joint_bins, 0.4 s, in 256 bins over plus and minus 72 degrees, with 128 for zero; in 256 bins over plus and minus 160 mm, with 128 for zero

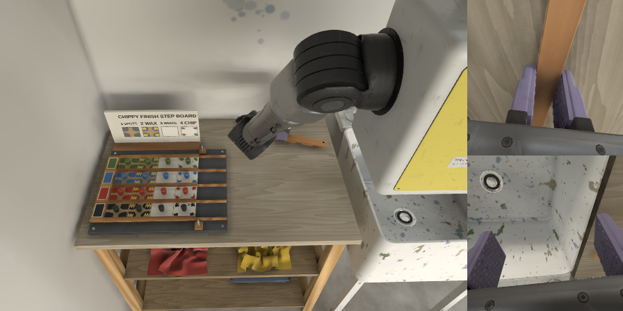R joints -18 23 -20 140 23 -109 22, 221 -185 1028, -2 13 -99, -24 96 13, 94. L joints 27 18 -44 66 32 -78 104, 505 186 858, 0 0 -100, -96 28 0, 21. Torso joints 581. Base. Camera -408 394 1743, 67 -2 -74, -2 -100 0

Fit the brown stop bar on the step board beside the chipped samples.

128 128 128 128 128 128 128 255 125 141 127 152 134 117 120 28 128 128 128 128
